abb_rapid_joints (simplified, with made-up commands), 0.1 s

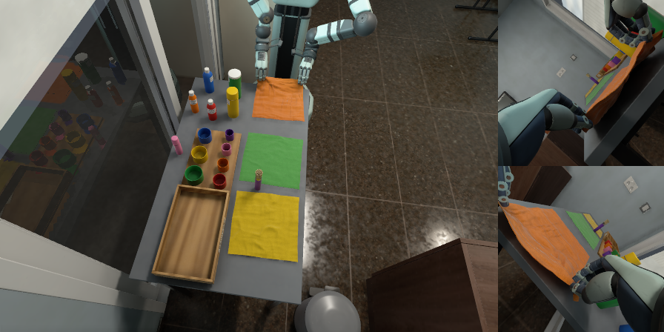R joints 117 6 34 123 39 44 9, 468 -86 38, 13 1 -99, 99 10 13, 0, tips 14 36 103, 18 49 105, 4 47 104, -11 44 102. L joints 80 23 55 123 64 103 4, 452 92 29, 61 -7 -79, -78 8 -62, 0, tips 12 -33 106, 16 -44 106, 2 -43 108, -10 -38 103. Torso joints 726. Base. Camera 1487 21 971, -49 -8 -87, -18 98 1
T_ROB_R: MoveAbsJ [117.1,5.6,34.3,122.7,39.4,44.5,9.4], v10, fine, tool0;
T_ROB_R: g_MoveTo 0.0;
T_ROB_R: Set_thumb [14.4,36.4,102.6];
T_ROB_R: Set_index [18.3,48.7,105.2];
T_ROB_R: Set_middle [3.7,46.6,103.7];
T_ROB_R: Set_ring [-10.6,43.6,102.0];
T_ROB_L: MoveAbsJ [80.5,22.9,54.7,123.1,63.8,103.3,3.5], v10, fine, tool0;
T_ROB_L: g_MoveTo 0.0;
T_ROB_L: Set_thumb [11.7,-33.3,106.0];
T_ROB_L: Set_index [15.6,-44.0,105.9];
T_ROB_L: Set_middle [1.9,-43.0,107.6];
T_ROB_L: Set_ring [-10.5,-38.1,102.6];
Set_torso [726.0];
Set_base [0.0,0.0,0.0];

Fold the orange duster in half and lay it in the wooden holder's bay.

T_ROB_R: MoveAbsJ [119.0,5.6,34.6,124.1,40.6,46.3,10.5], v100, fine, tool0;
T_ROB_R: Set_thumb [14.9,50.0,96.4];
T_ROB_R: Set_index [17.2,37.5,101.0];
T_ROB_R: Set_middle [3.2,44.8,102.3];
T_ROB_R: Set_ring [-10.6,43.5,102.0];
T_ROB_L: MoveAbsJ [81.0,27.1,61.3,126.1,64.3,98.5,-1.9], v300, fine, tool0;
T_ROB_L: g_MoveTo 0.6;
T_ROB_L: Set_thumb [15.2,-60.5,95.8];
T_ROB_L: Set_index [16.4,-27.7,99.7];
T_ROB_L: Set_middle [3.8,-32.4,102.3];
T_ROB_L: Set_ring [-10.5,-38.0,102.6];
